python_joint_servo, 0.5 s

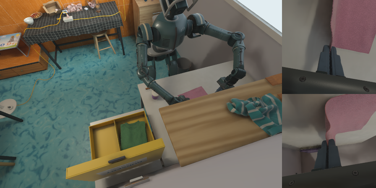R joints 74 19 -76 50 122 -67 101, 596 -18 856, -5 78 -63, -99 -10 -4, 2. L joints 93 38 -99 72 105 -74 -54, 577 204 873, 6 -24 -97, -100 -7 -4, 2. Torso joints 317. Base. Camera 901 -470 1730, -49 12 -86, 28 96 -3
right.servo_j([1.284, 0.334, -1.333, 0.881, 2.131, -1.178, 1.759])
right.gripper.move(0.002)
left.servo_j([1.629, 0.663, -1.728, 1.265, 1.824, -1.291, -0.941])
left.gripper.move(0.002)
torso.move(0.317)
base.move(0.000, 0.000, 0.000)

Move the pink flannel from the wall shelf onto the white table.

right.servo_j([1.249, 0.433, -1.357, 1.087, 2.068, -1.017, 1.584])
right.gripper.move(0.000)
left.servo_j([1.633, 0.799, -1.767, 1.565, 1.594, -1.081, -0.791])
left.gripper.move(0.000)
torso.move(0.316)
